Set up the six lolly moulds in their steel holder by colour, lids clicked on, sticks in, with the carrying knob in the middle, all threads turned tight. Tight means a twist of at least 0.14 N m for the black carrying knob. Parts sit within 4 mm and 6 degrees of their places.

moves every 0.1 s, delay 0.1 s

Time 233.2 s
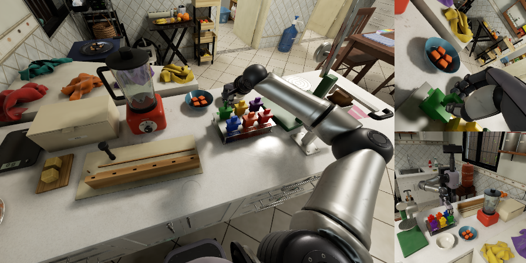C551 R532605376497600501472498596013t512527605i520552605m504552605r492536547e587571295 E484550

R487448470500496500500t501482499i500518500m500519500r500498505
R481466456500495499500m501516500r500498506
R476484447500494499500r500499504
R469498445500493499500t500496500r500500503e509502490
R462505447500493500500r500500502e503504497
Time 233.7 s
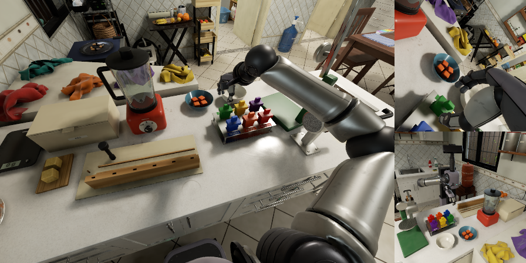C551 R525589360498600502466498594049t513509604i520570605m505570605r492534554e590566292 E484550

R454508453500492500500
R448509460499492500500
R443509466499492499500
R441509470499492499500
R439509472500491500500e463495529
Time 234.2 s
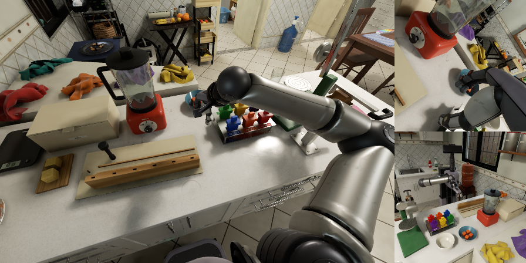C551 R503593341498600501455498589050t513508605i520571605m505571605r492534555e586565295 E484550

R439509474500491500500
R439509474500492500500
R439508475500492500500
R438508475500492500500e449494522
R438508477500492500500e445496519
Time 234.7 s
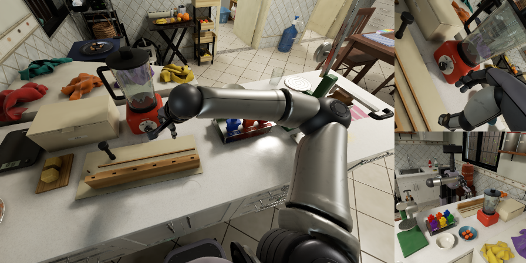C551 R476597329499600501443499582050t513508605i520571605m505571605r492534555e568561307 E484550

R437508481500492500500e442500516
R436508486500492500500e440499511
R435508492500492500500e440502507
R434507498500493500500e440503502
R435507505500493500500e441506498
